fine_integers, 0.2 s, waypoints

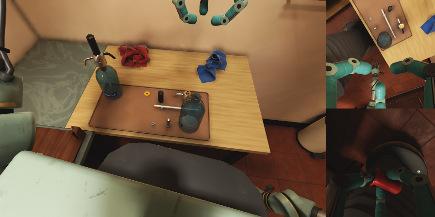R 229 -297 650, 9 37 -92, -97 -19 -17, 24, tips 0 -18 145, 18 11 146, -17 10 146. L 439 16 1299, -2 0 -100, 99 13 -2, 36, tips 0 26 132, 22 -13 133, -22 -13 132. Base. Head 14 57. Camera 93 15 1476, 53 14 -84, 25 -97 0
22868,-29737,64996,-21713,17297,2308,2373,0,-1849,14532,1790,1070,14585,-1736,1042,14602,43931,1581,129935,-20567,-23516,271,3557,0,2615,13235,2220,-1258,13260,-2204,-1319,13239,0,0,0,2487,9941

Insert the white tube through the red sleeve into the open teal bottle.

22909,-28354,68682,-21074,15621,3292,937,0,-1427,14344,188,654,13885,-248,623,13911,45976,3184,125537,-20657,-23614,69,3615,0,2638,13317,2241,-1277,13274,-2239,-1242,13249,-8,-4,-2,2474,9903
